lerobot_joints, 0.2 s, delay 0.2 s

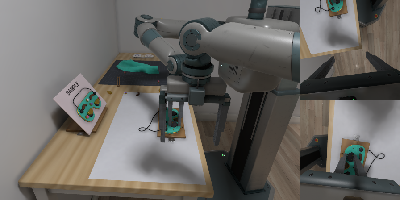R joints 97 -3 -104 109 -87 74 32, 412 136 33, 0 0 -100, 98 -20 0, 28. L joints 125 74 -113 122 -76 94 -57, 457 424 183, 0 0 -100, -97 24 0, 128. Torso joints 620. Base. Camera 621 823 516, -13 -88 -47, -99 15 0
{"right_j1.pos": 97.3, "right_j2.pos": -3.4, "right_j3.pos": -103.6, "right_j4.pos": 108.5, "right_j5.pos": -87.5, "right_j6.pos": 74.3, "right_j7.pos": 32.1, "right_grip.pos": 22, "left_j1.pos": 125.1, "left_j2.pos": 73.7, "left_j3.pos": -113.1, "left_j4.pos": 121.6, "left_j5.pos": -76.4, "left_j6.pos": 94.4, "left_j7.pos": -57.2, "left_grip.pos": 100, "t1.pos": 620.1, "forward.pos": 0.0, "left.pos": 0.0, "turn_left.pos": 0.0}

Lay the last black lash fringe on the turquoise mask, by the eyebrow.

{"right_j1.pos": 97.1, "right_j2.pos": -3.4, "right_j3.pos": -103.7, "right_j4.pos": 108.4, "right_j5.pos": -87.5, "right_j6.pos": 74.2, "right_j7.pos": 31.6, "right_grip.pos": 30, "left_j1.pos": 125.2, "left_j2.pos": 73.7, "left_j3.pos": -113.1, "left_j4.pos": 121.5, "left_j5.pos": -76.4, "left_j6.pos": 94.4, "left_j7.pos": -57.2, "left_grip.pos": 100, "t1.pos": 620.1, "forward.pos": 0.0, "left.pos": 0.0, "turn_left.pos": 0.0}
